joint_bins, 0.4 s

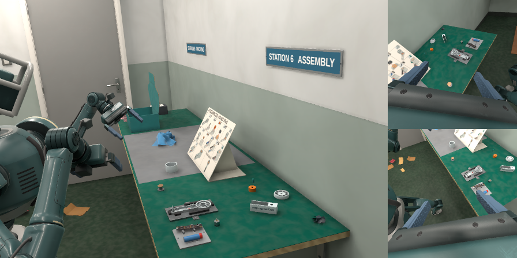R joints 65 41 -33 132 -82 85 -3, 332 -57 328, 14 72 -68, 99 -8 12, 110. L joints -17 57 65 123 101 -90 135, 349 420 317, 71 -40 -57, -68 -61 -41, 110. Torso joints 374. Base. Camera 605 -974 694, 1 96 -28, 100 -3 -7

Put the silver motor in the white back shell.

128 129 129 129 129 128 128 255 128 128 129 129 128 128 129 255 128 186 163 141
